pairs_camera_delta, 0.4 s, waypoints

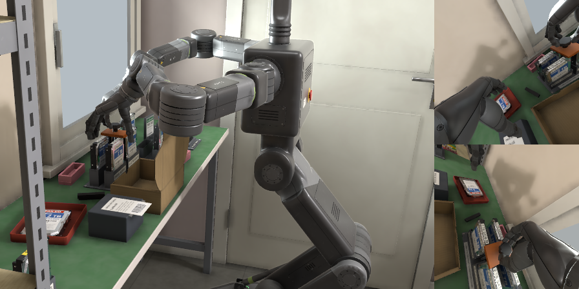R -334 -68 1667, -5 94 33, -85 13 -51, 25, tips 16 29 124, 21 69 125, 4 70 125, -13 64 122, -27 66 110. L -293 -24 1411, -5 94 33, 97 12 -19, 92, tips 15 7 124, 21 -100 125, 4 -101 125, -13 -101 121, -27 -97 106. Base. Camera 1452, 5 -94 -33

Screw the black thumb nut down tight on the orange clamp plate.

R: position x=-1 y=+2 z=+1 rotation rx=-1.8 ry=+36.6 rz=+12.6 grip=-15 thumb thumb_x=+0 thumb_y=+16 thumb_z=-5 index index_x=-1 index_y=-12 index_z=-4 middle middle_x=+0 middle_y=-8 middle_z=-3 ring ring_x=+0 ring_y=+0 ring_z=+0 little little_x=+0 little_y=+0 little_z=+0 | L: position x=+0 y=+0 z=+0 grip=-1 thumb thumb_x=+0 thumb_y=-1 thumb_z=+0 index index_x=+0 index_y=-1 index_z=+0 middle middle_x=+0 middle_y=+0 middle_z=+0 ring ring_x=+0 ring_y=+0 ring_z=+0 little little_x=-1 little_y=-3 little_z=-2 | base forward=+0 left=+0 turn_left=+0.0
